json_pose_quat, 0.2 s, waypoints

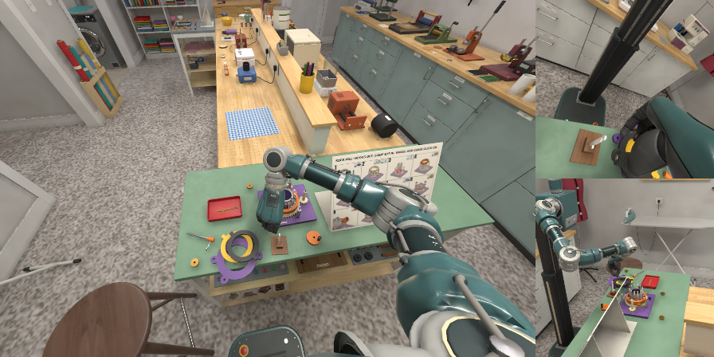R 417 -94 143, 0 -3 -100, -92 39 -1, 11, tips 15 28 125, 15 65 125, 6 43 74, -10 40 66, -21 39 59. Base. Head -10 50. Camera 130 -17 731, 63 -11 -77, -18 -98 0
{"arm": {"position": [0.417, -0.094, 0.143], "rotation": [0.007, 0.551, -0.834, 0.012], "gripper": 0.011, "thumb": [0.015, 0.028, 0.125], "index": [0.015, 0.065, 0.125], "middle": [0.006, 0.043, 0.074], "ring": [-0.010, 0.040, 0.066], "little": [-0.021, 0.039, 0.059]}, "base": [0.000, 0.000, 0.000], "head": [-0.176, 0.873]}

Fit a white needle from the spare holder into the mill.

{"arm": {"position": [0.402, -0.106, 0.133], "rotation": [0.000, 0.651, -0.759, 0.002], "index": [0.015, 0.065, 0.126], "ring": [-0.010, 0.039, 0.064]}, "base": [0.000, 0.000, 0.001]}
